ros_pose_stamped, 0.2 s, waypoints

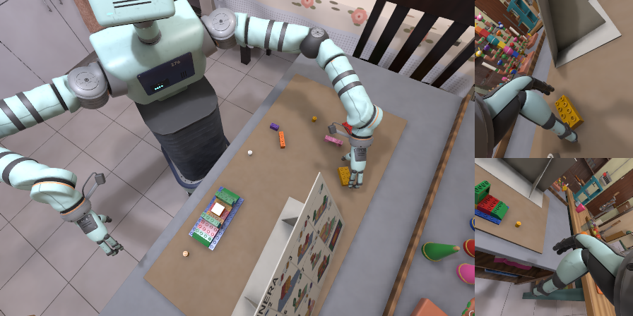R 520 -353 150, 0 0 -100, 100 0 0, 76, tips 12 -5 104, 17 84 105, 3 84 105. L 695 358 57, 0 0 -100, -90 43 0, 81, tips 12 10 103, 17 -87 105, 3 -89 105. Base. Camera 802 -76 819, -41 17 -90, 50 86 -6
right_pose: {position: {x: 0.5195, y: -0.3527, z: 0.1501}, orientation: {x: 0.705, y: 0.709, z: -0.002, w: 0.000}}
right_gripper: {position: 0.0764}
right_thumb: {thumb_x: 0.0124, thumb_y: -0.0051, thumb_z: 0.1043}
right_index: {index_x: 0.0173, index_y: 0.0839, index_z: 0.1053}
right_middle: {middle_x: 0.0035, middle_y: 0.0839, middle_z: 0.1051}
left_pose: {position: {x: 0.6949, y: 0.3577, z: 0.0569}, orientation: {x: -0.534, y: 0.845, z: -0.001, w: 0.001}}
left_gripper: {position: 0.0806}
left_thumb: {thumb_x: 0.0124, thumb_y: 0.0105, thumb_z: 0.1032}
left_index: {index_x: 0.0174, index_y: -0.0870, index_z: 0.1049}
left_middle: {middle_x: 0.0032, middle_y: -0.0892, middle_z: 0.1051}
base: {forward: 0.0000, left: 0.0000, turn_left: 0.000}

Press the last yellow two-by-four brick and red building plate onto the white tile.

right_pose: {position: {x: 0.5196, y: -0.3526, z: 0.1500}, orientation: {x: 0.705, y: 0.709, z: -0.002, w: 0.000}}
right_gripper: {position: 0.0766}
right_thumb: {thumb_x: 0.0124, thumb_y: -0.0053, thumb_z: 0.1042}
right_index: {index_x: 0.0174, index_y: 0.0842, index_z: 0.1053}
right_middle: {middle_x: 0.0034, middle_y: 0.0843, middle_z: 0.1051}
left_pose: {position: {x: 0.6951, y: 0.3572, z: 0.0417}, orientation: {x: -0.534, y: 0.846, z: -0.001, w: 0.001}}
left_gripper: {position: 0.0740}
left_thumb: {thumb_x: 0.0124, thumb_y: 0.0041, thumb_z: 0.1043}
left_index: {index_x: 0.0174, index_y: -0.0823, index_z: 0.1048}
left_middle: {middle_x: 0.0032, middle_y: -0.0844, middle_z: 0.1051}
base: {forward: -0.0001, left: -0.0002, turn_left: 0.000}
